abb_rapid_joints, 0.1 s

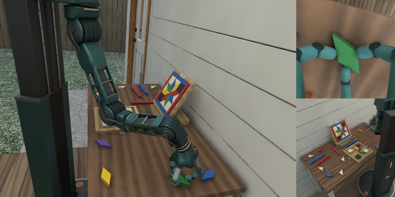R joints 27 22 85 21 -72 148, 527 -183 831, 1 -1 -100, -100 -9 0, 38, tips 0 -27 136, 25 15 137, -23 13 136. Torso joints 688. Base. Camera 420 -783 1431, -7 91 -42, 99 12 9
MoveAbsJ [26.6,21.9,85.0,20.9,-72.2,147.6], vmax, fine, tool0;
g_MoveTo 38.2;
Set_thumb [0.0,-26.8,135.8];
Set_index [25.2,14.5,136.6];
Set_middle [-22.8,13.2,136.1];
Set_torso [688.0];
Set_base [0.0,0.0,0.0];

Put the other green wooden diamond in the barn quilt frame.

MoveAbsJ [26.7,21.9,84.9,21.0,-72.2,147.6], vmax, fine, tool0;
g_MoveTo 23.1;
Set_thumb [0.0,-26.2,135.1];
Set_index [20.3,11.6,134.6];
Set_middle [-20.0,11.8,134.7];
Set_base [0.1,0.0,0.0];
